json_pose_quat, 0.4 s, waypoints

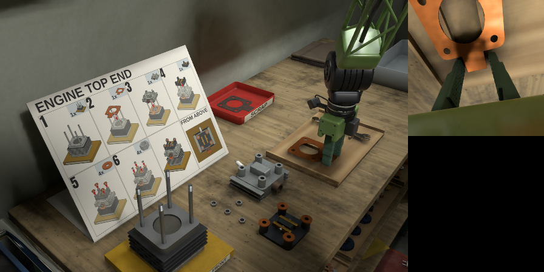R 737 -188 13, 0 0 -100, 60 -80 0, 42. Base. Camera -8 292 614, 83 -17 -54, -21 -98 -1
{"arm": {"position": [0.737, -0.188, 0.013], "rotation": [0.001, 0.948, 0.318, 0.001], "gripper": 0.042}, "base": [0.000, 0.000, 0.000]}

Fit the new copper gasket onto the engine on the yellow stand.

{"arm": {"position": [0.737, -0.188, 0.014], "gripper": 0.002}}
